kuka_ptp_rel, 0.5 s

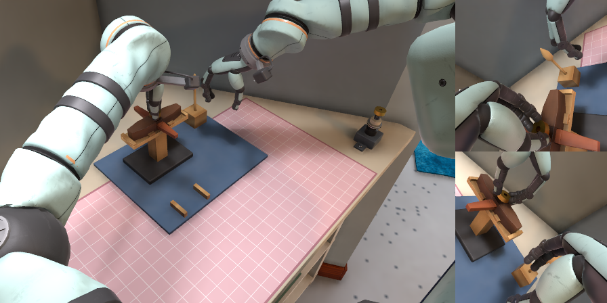R joints 126 65 -110 100 -103 48 -149, 611 -141 137, 0 0 -100, 92 39 0, 44, tips 13 11 105, 20 68 106, 6 68 106. L joints 98 34 -58 74 91 -83 52, 654 -12 142, 1 0 -100, -84 54 -1, 13, tips 13 -25 105, 18 -52 105, 3 -50 106. Torso joints 156. Camera 168 254 566, 52 -50 -69, -64 -77 7

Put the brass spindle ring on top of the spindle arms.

R: PTP_REL {A1 -0.03, A2 -0.04, A3 0.01, A4 -0.08, A5 0.05, A6 -0.01, A7 -0.06}
R: GRIP(44.9)
L: PTP_REL {A1 -0.61, A2 -0.08, A3 -0.24, A4 0.27, A5 -1.24, A6 0.79, A7 -0.09}
L: GRIP(0.3)
L: SET_thumb({thumb_x -0.8, thumb_y 2.1, thumb_z 1.1})
L: SET_middle({middle_x 0.4, middle_y 1.3, middle_z -0.7})
